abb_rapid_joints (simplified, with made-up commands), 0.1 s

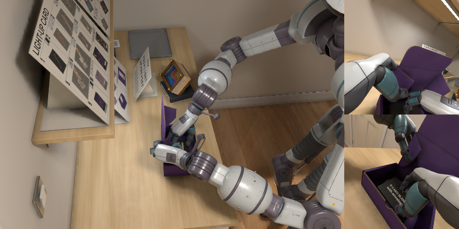R joints 61 34 -63 112 27 -68 45, 647 16 848, 3 7 -100, 91 41 5, 49, tips 21 23 153, 30 93 154, 6 92 154. L joints 39 33 -20 105 63 -49 39, 725 95 952, 3 -82 -57, -100 0 -6, 23, tips 22 -29 153, 30 -72 154, 6 -73 154. Torso joints 502. Base. Camera 775 1030 2063, -6 -70 -71, -100 8 1
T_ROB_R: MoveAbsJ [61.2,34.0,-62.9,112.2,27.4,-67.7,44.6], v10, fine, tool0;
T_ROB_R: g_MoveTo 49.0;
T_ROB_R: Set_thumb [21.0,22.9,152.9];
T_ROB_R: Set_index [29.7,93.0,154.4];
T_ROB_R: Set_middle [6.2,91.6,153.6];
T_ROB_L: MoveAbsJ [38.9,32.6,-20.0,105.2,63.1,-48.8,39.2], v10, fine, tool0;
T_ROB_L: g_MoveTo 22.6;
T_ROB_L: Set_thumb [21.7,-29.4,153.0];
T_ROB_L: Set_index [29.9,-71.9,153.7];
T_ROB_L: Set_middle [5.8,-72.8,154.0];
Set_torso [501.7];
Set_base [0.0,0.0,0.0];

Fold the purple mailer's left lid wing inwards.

T_ROB_R: MoveAbsJ [60.1,34.2,-63.1,111.5,25.6,-65.7,44.8], v80, fine, tool0;
T_ROB_R: g_MoveTo 50.1;
T_ROB_R: Set_thumb [21.0,22.8,153.5];
T_ROB_R: Set_index [29.7,93.3,154.5];
T_ROB_R: Set_middle [6.1,93.9,154.5];
T_ROB_L: MoveAbsJ [39.1,32.5,-20.1,105.0,63.2,-48.8,39.2], v40, fine, tool0;
T_ROB_L: g_MoveTo 0.0;
T_ROB_L: Set_thumb [24.7,-60.4,143.0];
T_ROB_L: Set_index [28.9,-51.9,144.7];
T_ROB_L: Set_middle [6.8,-63.8,149.0];
Set_torso [500.8];
Set_base [0.0,-0.1,0.0];
